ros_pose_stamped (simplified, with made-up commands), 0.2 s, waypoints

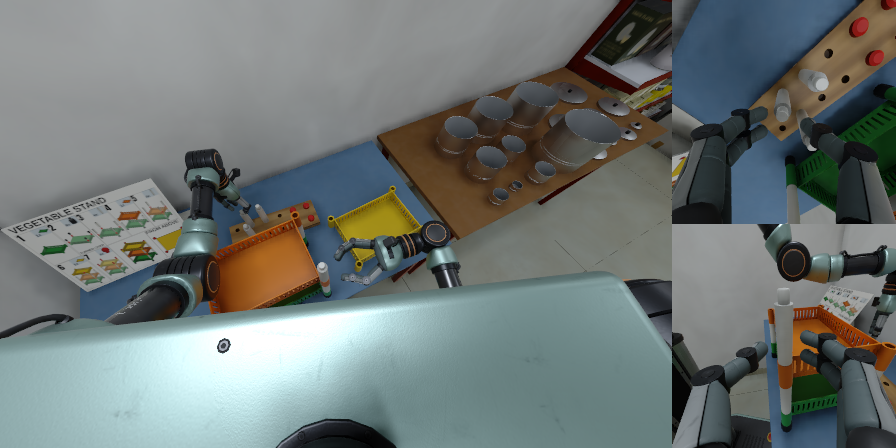R 272 -43 314, -17 98 -13, 98 18 3, 35, tips 0 -27 146, 12 26 147, -12 26 146. L 567 296 168, 0 0 -100, -48 -88 0, 36, tips 0 27 145, 12 -26 146, -12 -26 147. Base. Camera 116 -7 864, 45 -5 -89, -11 -99 0
right_pose: {position: {x: 0.2720, y: -0.0435, z: 0.3137}, orientation: {x: -0.475, y: -0.582, z: -0.432, w: 0.498}}
right_gripper: {position: 0.0352}
right_thumb: {thumb_x: 0.0000, thumb_y: -0.0266, thumb_z: 0.1457}
right_index: {index_x: 0.0115, index_y: 0.0257, index_z: 0.1468}
right_middle: {middle_x: -0.0115, middle_y: 0.0258, middle_z: 0.1463}
left_pose: {position: {x: 0.5671, y: 0.2959, z: 0.1676}, orientation: {x: 0.969, y: -0.248, z: 0.000, w: 0.001}}
left_gripper: {position: 0.0357}
left_thumb: {thumb_x: 0.0000, thumb_y: 0.0269, thumb_z: 0.1455}
left_index: {index_x: 0.0115, index_y: -0.0257, index_z: 0.1465}
left_middle: {middle_x: -0.0115, middle_y: -0.0260, middle_z: 0.1468}
base: {forward: 0.0000, left: 0.0000, turn_left: 0.000}

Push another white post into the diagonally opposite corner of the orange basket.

right_pose: {position: {x: 0.2721, y: -0.0430, z: 0.3137}, orientation: {x: -0.475, y: -0.583, z: -0.432, w: 0.498}}
right_gripper: {position: 0.0355}
right_thumb: {thumb_x: 0.0000, thumb_y: -0.0265, thumb_z: 0.1457}
right_index: {index_x: 0.0115, index_y: 0.0258, index_z: 0.1467}
right_middle: {middle_x: -0.0115, middle_y: 0.0259, middle_z: 0.1463}
left_pose: {position: {x: 0.5672, y: 0.2968, z: 0.1225}, orientation: {x: 0.969, y: -0.249, z: 0.001, w: 0.001}}
left_gripper: {position: 0.0113}
left_thumb: {thumb_x: 0.0000, thumb_y: 0.0149, thumb_z: 0.1455}
left_index: {index_x: 0.0115, index_y: -0.0137, index_z: 0.1464}
left_middle: {middle_x: -0.0115, middle_y: -0.0140, middle_z: 0.1468}
base: {forward: -0.0001, left: 0.0001, turn_left: 0.000}
